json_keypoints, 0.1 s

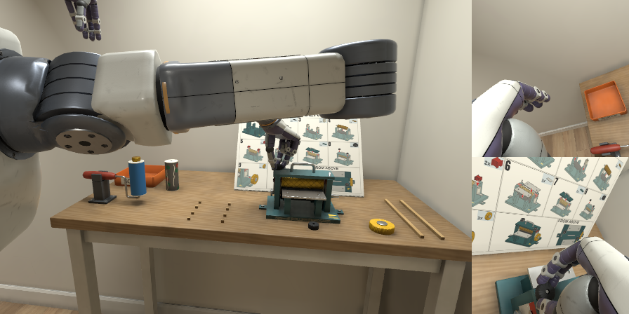R 433 -588 128, 1 0 -100, 51 -86 0, 15, tips 13 30 124, 26 57 126, 9 62 125, -10 41 57, -22 41 52. L 512 -97 476, 0 0 -100, -100 0 0, 96, tips 15 12 123, 21 -106 124, 4 -106 125, -13 -107 122, -28 -104 102. Base. Camera -299 -344 335, 96 -16 -24, -16 -99 1
{"right": {"points": [432.7, -588.2, 248.2, 424.7, -573.5, 128.1, 442.2, -603.3, 128.3], "thumb": [13.0, 29.5, 124.2], "index": [25.8, 56.6, 125.5], "middle": [9.1, 61.5, 125.2], "ring": [-10.0, 41.3, 56.7], "little": [-21.5, 40.7, 51.6]}, "left": {"points": [512.5, -96.7, 595.8, 454.4, -96.7, 475.8, 570.4, -96.7, 475.8], "thumb": [15.0, 12.0, 123.1], "index": [21.1, -105.6, 124.2], "middle": [4.0, -106.2, 125.3], "ring": [-12.6, -106.9, 121.5], "little": [-28.2, -104.4, 102.2]}, "base": [0.0, 0.0, 0.000]}

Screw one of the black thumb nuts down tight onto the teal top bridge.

{"right": {"points": [432.0, -588.5, 248.3, 428.9, -579.4, 128.2, 436.1, -598.4, 128.3], "thumb": [19.8, 66.5, 106.7], "index": [19.9, 37.7, 116.9], "middle": [5.4, 42.5, 115.2], "ring": [-10.0, 41.3, 56.6], "little": [-21.5, 41.7, 50.8]}, "left": {"points": [511.9, -97.4, 595.9, 453.8, -97.4, 475.9, 569.8, -97.4, 475.9]}}
